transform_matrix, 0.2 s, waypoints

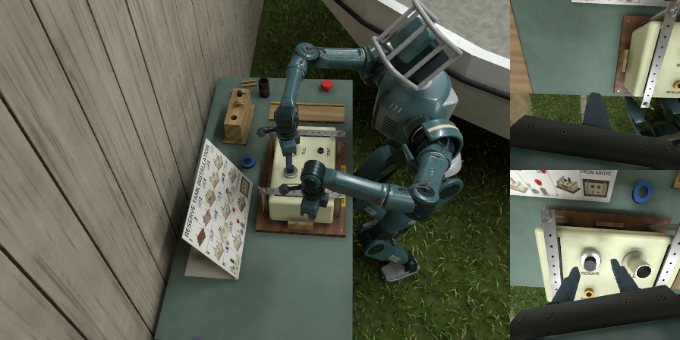R 491 28 224, 0 0 -100, -5 -100 0, 57. L 490 331 291, 0 0 -100, -51 -86 0, 0. Base. Camera 761 1151 1593, -8 -62 -78, -97 22 -8
right matrix: 0.999 -0.052 0.000 0.491 -0.052 -0.999 -0.004 0.028 0.000 0.004 -1.000 0.224; gripper: 0.057
left matrix: 0.858 -0.514 -0.005 0.490 -0.514 -0.858 -0.002 0.331 -0.003 0.004 -1.000 0.291; gripper: 0.000
base: 0.000 0.000 0.000

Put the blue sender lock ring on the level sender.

right matrix: 1.000 0.027 0.000 0.511 0.027 -1.000 -0.004 -0.004 0.000 0.004 -1.000 0.226; gripper: 0.080
left matrix: 0.858 -0.514 -0.005 0.491 -0.514 -0.858 -0.001 0.331 -0.004 0.004 -1.000 0.291
